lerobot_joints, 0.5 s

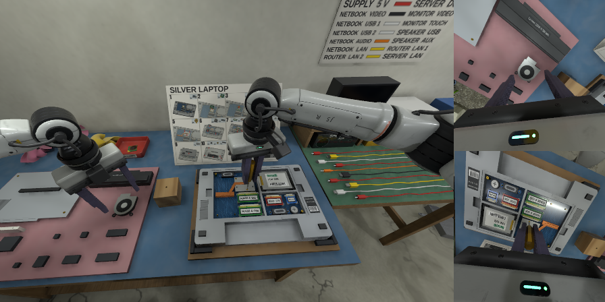R joints 84 24 -84 98 -95 94 59, 446 -69 926, 1 0 -100, -24 97 0, 17. L joints 95 68 -103 115 -92 81 -85, 403 318 889, 0 0 -100, 75 -67 0, 82. Torso joints 363. Base. Head 0 45. Camera 150 0 1335, 71 0 -71, 0 -100 0
{"right_j1.pos": 84.3, "right_j2.pos": 24.3, "right_j3.pos": -83.6, "right_j4.pos": 98.0, "right_j5.pos": -94.9, "right_j6.pos": 94.4, "right_j7.pos": 59.4, "right_grip.pos": 13, "left_j1.pos": 94.7, "left_j2.pos": 67.7, "left_j3.pos": -103.2, "left_j4.pos": 114.5, "left_j5.pos": -92.2, "left_j6.pos": 81.1, "left_j7.pos": -84.9, "left_grip.pos": 64, "t1.pos": 363.2, "forward.pos": 0.0, "left.pos": 0.0, "turn_left.pos": 0.0, "pan.pos": -0.1, "tilt.pos": 45.0}

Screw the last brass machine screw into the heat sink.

{"right_j1.pos": 81.9, "right_j2.pos": 23.6, "right_j3.pos": -81.8, "right_j4.pos": 97.1, "right_j5.pos": -96.8, "right_j6.pos": 95.9, "right_j7.pos": 127.5, "right_grip.pos": 0, "left_j1.pos": 94.8, "left_j2.pos": 67.6, "left_j3.pos": -103.2, "left_j4.pos": 114.4, "left_j5.pos": -92.1, "left_j6.pos": 81.1, "left_j7.pos": -85.0, "left_grip.pos": 64, "t1.pos": 362.8, "forward.pos": 0.0, "left.pos": -0.1, "turn_left.pos": 0.0, "pan.pos": -0.1, "tilt.pos": 45.0}
